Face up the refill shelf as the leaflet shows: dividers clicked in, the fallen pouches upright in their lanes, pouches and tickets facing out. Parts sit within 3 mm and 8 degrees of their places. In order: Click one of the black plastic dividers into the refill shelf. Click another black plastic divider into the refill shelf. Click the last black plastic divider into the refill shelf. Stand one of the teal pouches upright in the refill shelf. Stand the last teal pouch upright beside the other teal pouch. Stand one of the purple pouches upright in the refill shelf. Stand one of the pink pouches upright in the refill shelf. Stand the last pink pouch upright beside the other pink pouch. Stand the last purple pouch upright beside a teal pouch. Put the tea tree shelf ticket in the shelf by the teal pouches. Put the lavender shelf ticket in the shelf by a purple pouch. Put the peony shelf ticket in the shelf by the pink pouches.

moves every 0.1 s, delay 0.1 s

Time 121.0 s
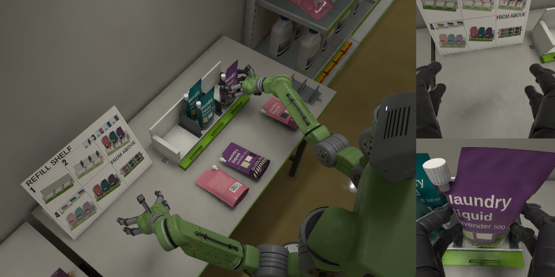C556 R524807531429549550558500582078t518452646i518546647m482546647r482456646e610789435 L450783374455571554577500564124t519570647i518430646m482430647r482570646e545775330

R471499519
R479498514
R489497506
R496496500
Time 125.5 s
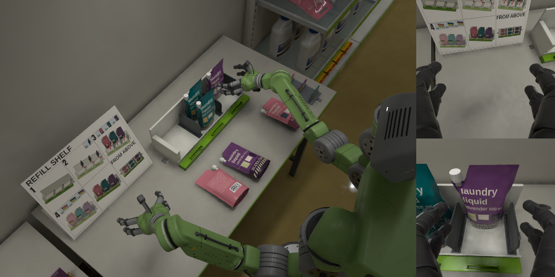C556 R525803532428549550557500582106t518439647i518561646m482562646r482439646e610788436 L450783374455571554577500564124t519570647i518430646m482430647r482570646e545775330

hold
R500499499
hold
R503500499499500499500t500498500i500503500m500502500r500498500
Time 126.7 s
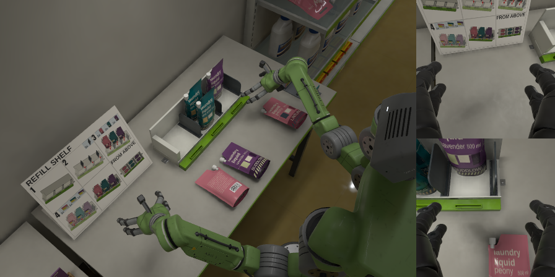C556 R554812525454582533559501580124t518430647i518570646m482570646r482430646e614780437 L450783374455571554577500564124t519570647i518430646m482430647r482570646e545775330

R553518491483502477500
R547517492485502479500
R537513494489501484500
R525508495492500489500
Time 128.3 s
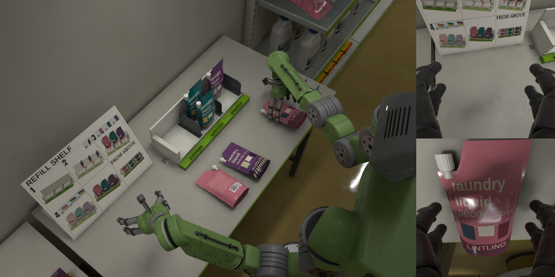C556 R584838520524595481563500578123t518431647i518569646m482569646r482430646e602769462 L450783374455571554577500564124t519570647i518430646m482430647r482570646e545774330

R501508499i500487500m500487500r500512500
R501502499500500499500t500506500i500487500m500487500r500512500
Rt500505500i500489500m500494500r500512500
Rt500506500i500494500m500494500r500506500
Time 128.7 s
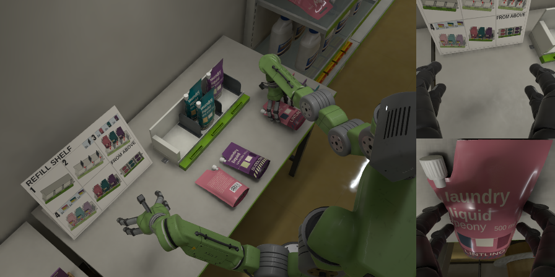C556 R584843520531592475563500577097t518442646i518555646m482554646r482443646e598768468 L450783374455571554577500564124t519570647i518430646m482430647r482570646e545774330

Rt500508500i500494500m500494500r500506500
Rt500509500r500506500
Rt500503501m500495501
Rt500503501
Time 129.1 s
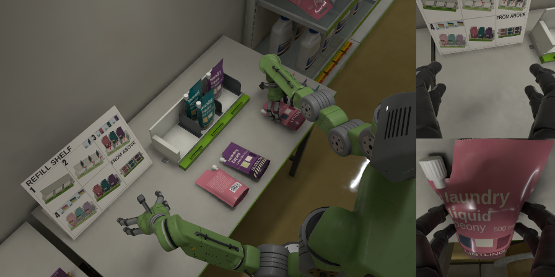C556 R584843519531592475563500577087t518448646i518551646m482551646r482448646e598768467 L450783374455571554577500564124t519570647i518430646m482430647r482570646e545774330

Rt500504500i500496501
Rr500505501
Rt500505500
Rt500502500
Rt500506500i500490500m500490500r500510500
R501499499500500500500t500508500i500487500m500488500r500513500
Ri500487500m500488500r500513500
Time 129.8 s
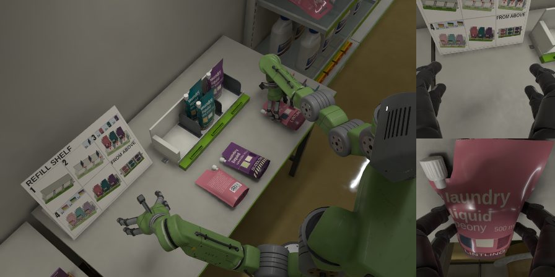C556 R584842519531592475563500578083t518450647i518549647m482548647r482451646e598768467 L450783374455571554577500564124t519570647i518430646m482430647r482570646e545774330

Rt500508500i500488500m500489500r500512500
Rt500508500r500511500
Rt500508500i500489499m500490499
Ri500490499m500492499
Rt500506500i500492500m500494500r500507500
Rt500505500i500494500m500496500r500506500
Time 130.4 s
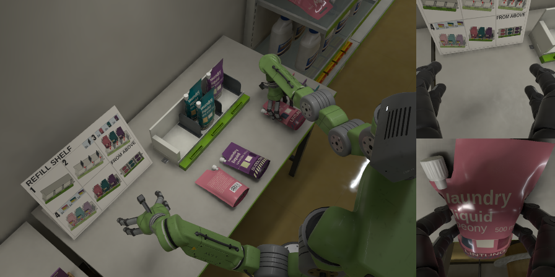C556 R584842519531592475563500578074t518454647i518543646m482542646r482456647e598768468 L450783374455571554577500564124t519570647i518430646m482430647r482570646e545774330

R501498499501500502500t500504500i500496500m500497500r500504500
R502493498505500507500t500503500i500496500m500497500r500503500
R503488497510500512500i500497500m500497500
R504482496513500516500m500497500r500503500
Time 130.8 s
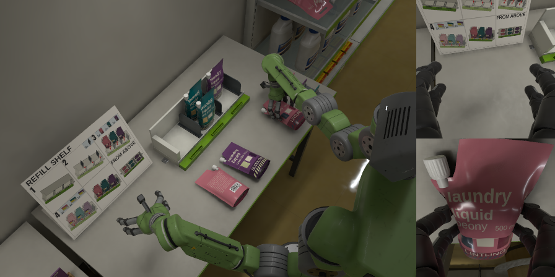C556 R584841519525595479563500578075t518453647i518544647m482545647r482455647e600770465 L450783374455571554577500564124t519570647i518430646m482430647r482570646e545774330

R504479496515500518500t500503500i500497500
R503477497516500519500m500497500
R501476498515500520500
R500476500515499520500t500503500e522520470 Le499500500
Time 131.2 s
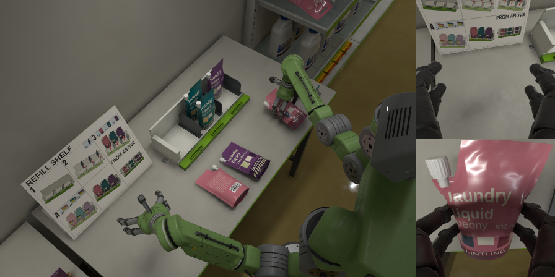C556 R584835519503600498563499577077t518453647i518546647m482546647r482454647e611779448 L450782374455571554577500564124t519570647i518430646m482430647r482570646e545774330

R499478501515499519500
R497480502515500519500m500495500
R495480503515500520500t500504500i500494500m500494500r500505500
R493480504516500520500r500506500
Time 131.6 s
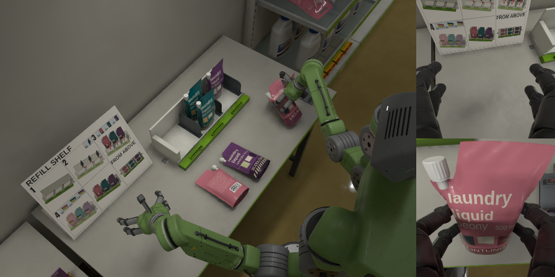C556 R582825520472593523563500578077t518453647i518546647m482546647r482454647e620787436 L450783374455571554577500564124t519570647i518430646m482430647r482570646e545774330

R490481506516499520500t500505500m500494500
R488483509516499520500t500504500
R487484510515499520500i500496500m500496500r500503500
R488483509515500520500
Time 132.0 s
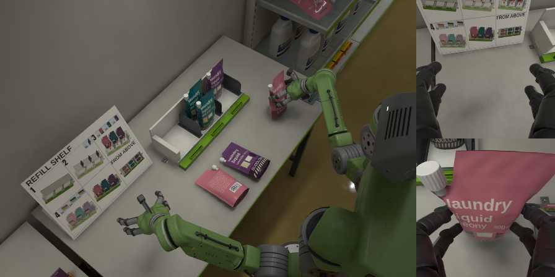C556 R578818524450577540562500579077t518453647i518545647m482545647r482456647e624794427 L450783374455571554577500564124t519570647i518430646m482430647r482570646e545774330

R489482508516500520500t500503500
R490482506516499520500r500501500
R492483505514499518500i500497500m500497500
R495485504511500515500
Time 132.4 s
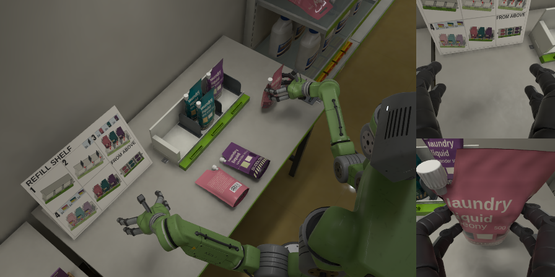C556 R571810528430546554561500579077t518452647i518545647m482545647r482456647e627799421 L450783374455571554577500564124t519570647i518430646m482430647r482570646e545774330

R497489503508500511500
R499494501
R501497499502500502500
R501498498
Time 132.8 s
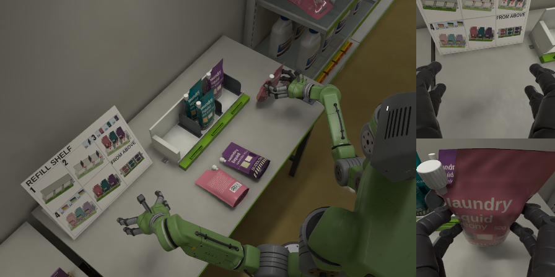C556 R570806530425532558561500579078t518452647i518546647m482545647r482456647e627802419 L450783374455571554577500564124t519570647i518430646m482430647r482570646e545774330

hold
hold
hold
hold
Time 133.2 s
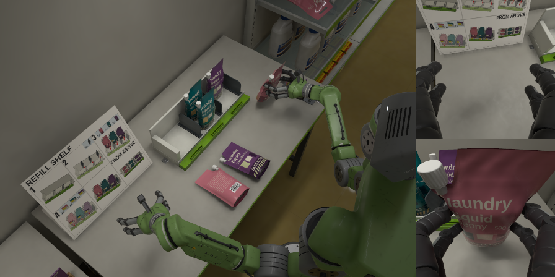C556 R570806530425532558561500579078t518452647i518546647m482545647r482456647e627802418 L450783374455571554577500564124t519570647i518430646m482430647r482570646e545774330

R492487497500500500500
R483475494500500499500
R472466488499500499500
R465467483499500498500
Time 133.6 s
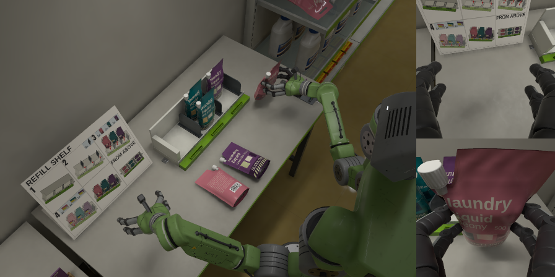C556 R565800529425533558561500579078t518452647i518546647m482545647r482456647e626800419 L450783374455571554577500564124t519570647i518430646m482430647r482570646e545774330

R458472478499499498500
R455480474498499498500
R454487471498499498500
R454491469498499498500
